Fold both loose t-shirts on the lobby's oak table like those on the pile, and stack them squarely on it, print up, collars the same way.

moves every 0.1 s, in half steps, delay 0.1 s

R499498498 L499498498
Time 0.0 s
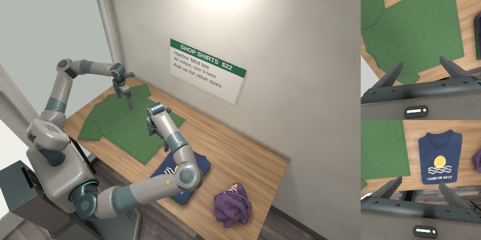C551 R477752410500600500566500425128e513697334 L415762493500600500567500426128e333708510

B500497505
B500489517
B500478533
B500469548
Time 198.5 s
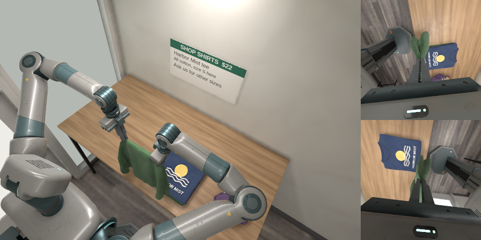C551 R481719362486599509443500418007e555672305 L435719394514598490557501582004e348644434

B502569499
B503569499
B503567500
B502564500
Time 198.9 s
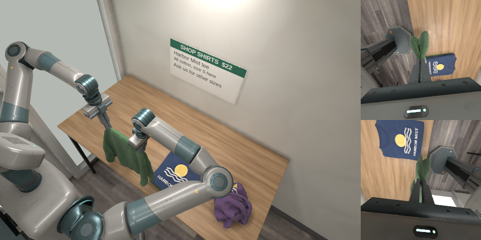C551 R457719379486599510442500418007e531672322 L412719411514598490558500582004e325644451

B502559499
B502553499
B502546500
B501539500
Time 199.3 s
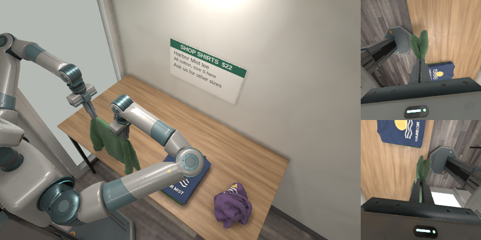C551 R436719395486599509442500418007e511672337 L391719427514598489558500582004e305644467

B501530500
B500520500
B500510500
hold
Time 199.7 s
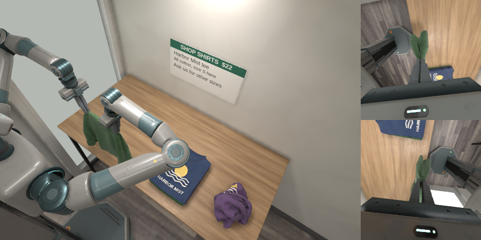C551 R426719403486599509442500418007e500672345 L381719435514598489558500582004e294644475

hold
hold
hold
hold
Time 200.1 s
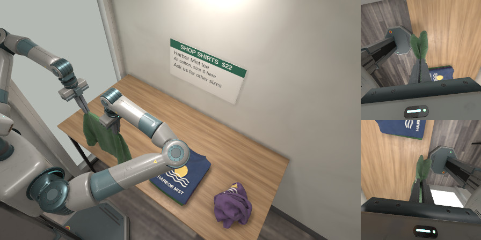C551 R426719403486598510442500418007e499672345 L381719435514599490558500582004e294644476

hold
hold
hold
hold
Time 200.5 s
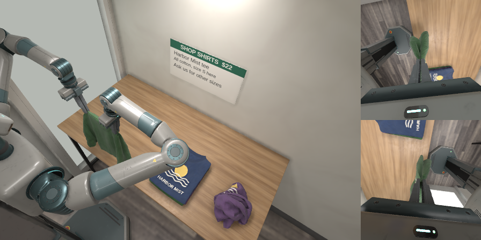C551 R425719403486599509442500418007e499672346 L380719435514598490558500582004e293644476

hold
hold
hold
hold
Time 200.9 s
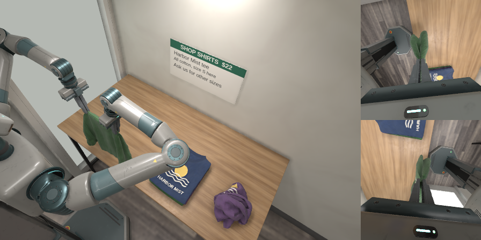C551 R425719403486599510442500418007e499672346 L380719435514598490558500582004e293644476

hold
hold
hold
hold
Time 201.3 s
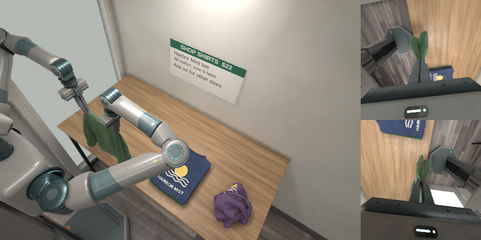C551 R425719403486599509442500418007e499672346 L380719435514598490558500582004e293644476

hold
hold
hold
hold
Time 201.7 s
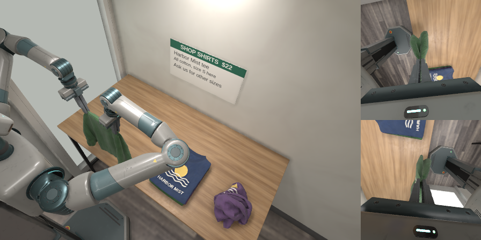C551 R425719403486599509442500418007e499672346 L380719435514598490558500582004e293644476

hold
hold
hold
hold
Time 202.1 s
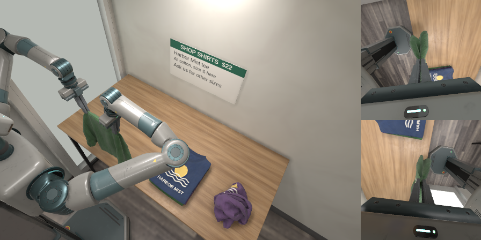C551 R425719403486599509442500418007e499672346 L380719435514598490558500582004e293644476

hold
hold
hold
hold
hold
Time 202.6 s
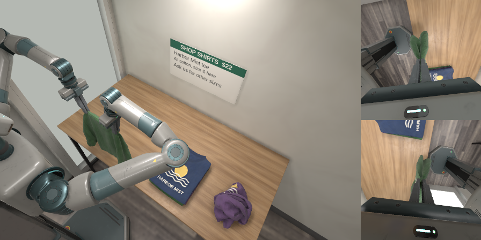C551 R425719403486599509442500418007e499672346 L380719435514598490558500582004e293644476

R495504493 L495504493
R493510488 L493510488
R488522481 L488520479
R486530473 L483530472
R481542467 L478540465
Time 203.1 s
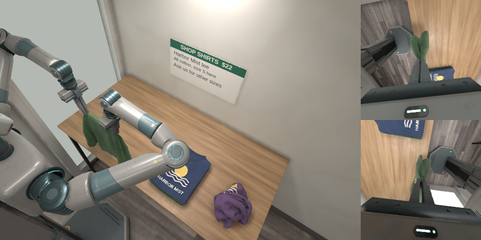C551 R424721402486599510442500418007e499673345 L379721434514598490558500582004e293644476

R479548461 L477548462
R477554462 L476554460
R480558463 L477558462e516516509
R482558470 L482558468
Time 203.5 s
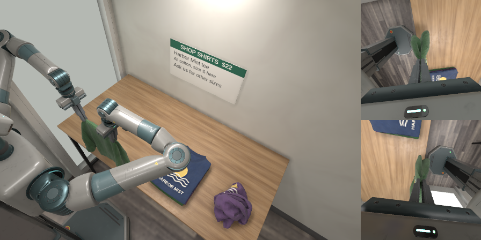C551 R421729396486599510442500418007e500677344 L376729428514599490558500582004e295646477

R487556477 L487556477500498500500
R495554491 L494554489
R503552503 L501552502
R510552515 L510552515
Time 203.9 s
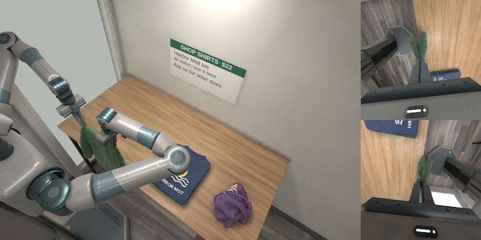C551 R420738393486599510442500418007e501683344 L374738425514599490557500582004e298649478

R518552525e504540494 L519552527
R527550537e504538494 L527552537
R532552546502500499500e500538496 L532550546
R536552550e501538497 L534552551e511530511
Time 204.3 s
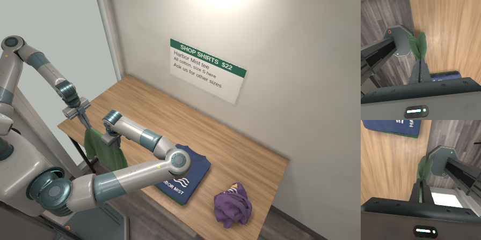C551 R423747398485599509442499418007e502689344 L378747429514599490557501582004e300655481

R537552552 L538552554e516542513
R537550552 L538550554e518540513
R537550552 L537550552e519544512
R536550550 L534550551e519540510
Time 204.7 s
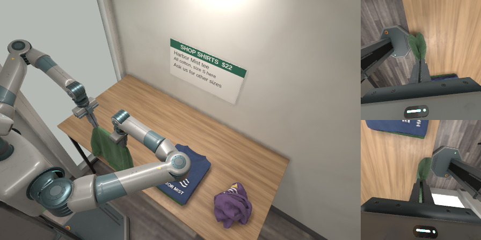C551 R429755406486598510442500418007e502695344 L384755438514599490557501582004e303662483

R536550550 L534550549e521542509
R536548550 L534548551e522536507
R536550550 L536548550
R537548552 L537548552
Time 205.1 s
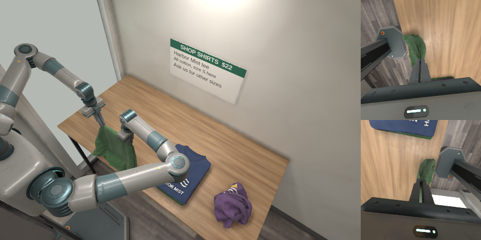C551 R435764415486598509443499418007e501700345 L389763447514599490557501582004e306668484

R538548554 L538548554
R538548554 L538548556
R538548556 L538548556
R540548555 L538548556
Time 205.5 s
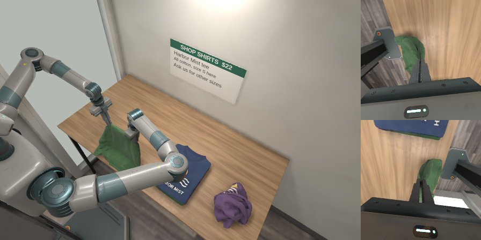C551 R441772424486598510443500418007e500704347 L396771456514599490557501582004e310674485

R540546555 L538548556
R539546554 L538546556e532536501
R538546554 L538546556e538534499
R538546554 L538546554
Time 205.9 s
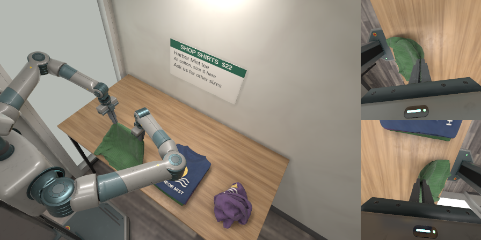C551 R448780433485598509443499418007e498708351 L402779465514599490557501582004e314680486

R537544552 L537546552
R535544549 L535544549
R533544547 L533542547
R532544546 L532544546
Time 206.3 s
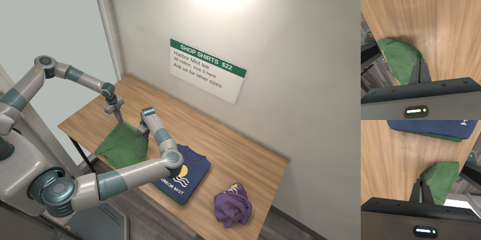C551 R454787442485598510443499418007e495712355 L408787474514599490557501582004e320686485

R532546546 L532546546
R533548547 L533548547
R533550547 L533550547
R534552549 L534552549
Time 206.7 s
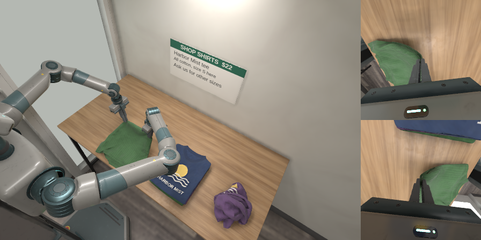C551 R459795450485598510443499418007e491716360 L414795481514599489557501582004e325692484

R535554549 L534554549
R535554549 L534554549
R535554547 L534554549
R533552547 L533552547
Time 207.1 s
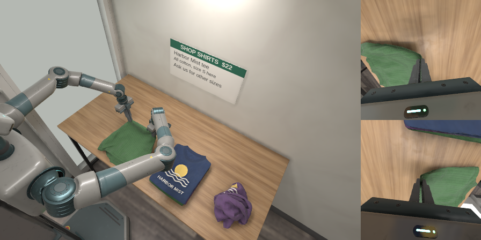C551 R464803457485598509443499418007e486720367 L418803488514598489557501582004e332701482

R532550546 L534550545
R529548543 L531548542
R527544539 L527546539
R526540535 L524542536
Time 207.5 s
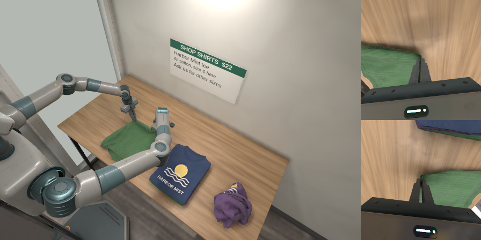C551 R470812465485598509443499418007e479724375 L425812497514598489557501582004e340709478

R523538532 L521536533
R519532527 L519532527502500499500
R515526522 L515526522
R510518515 L510518515
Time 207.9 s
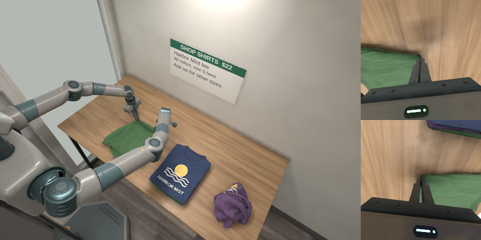C551 R474819471485598510443499418007e471727382 L428819502514598489557501582004e348717473

R507512508 L506512511
hold
L500500500502500499500
hold
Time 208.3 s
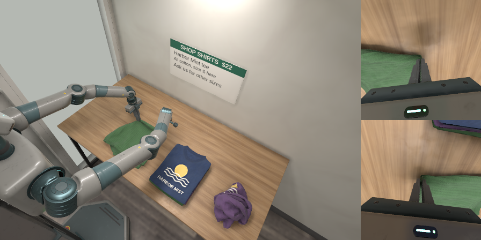C551 R475821473485598510443500418007e466728386 L430821505514598490557500582004e353721469

L497496497
hold
hold
hold
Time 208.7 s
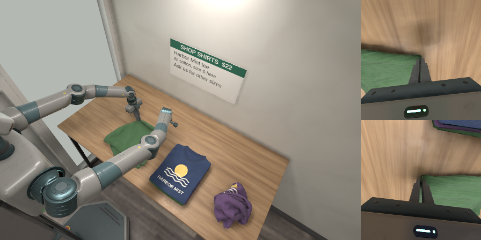C551 R475821473486598510442500418007e466728386 L430821505514598490557500582004e353720469

hold
hold
R496494495 L496496495
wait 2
R499496496 L497496497
hold
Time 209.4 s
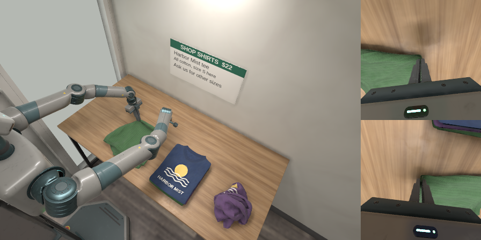C551 R475821473486598510442500418007e466728386 L430821505514598490557500582004e353720469

hold
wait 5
R497500497 L497500497
R499504496 L497504499
R499508498 L499508498
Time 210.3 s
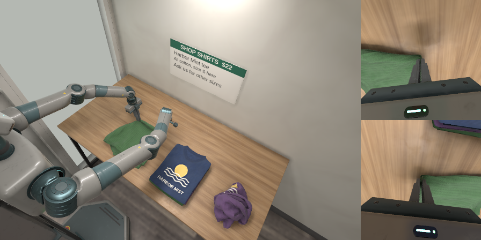C551 R475821473486598510442500418007e466728386 L430821505514598490557500582004e353720469

R500508500500500500510 L500508500500500500514
R501506504504500499500 L503504503502500499500
R505502507505500496525 L505500507505500496518
R505498507507500495500 L505498509507500495500
